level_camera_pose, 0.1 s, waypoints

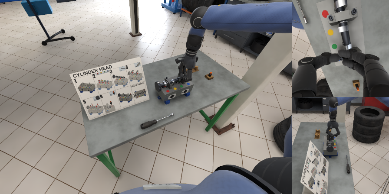R 249 568 652, 0 100 -1, -14 1 99, 0, tips 0 -12 158, 15 4 157, -15 17 162. Base. Head -12 49. Camera 1540, 0 76 65, 100 0 0
R562642413500600499486501599000t500500500i500500500m500500500 B500500500 E500500

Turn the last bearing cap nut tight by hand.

R563642412500600499420501561011t500495500i500511502m500500499 E502500
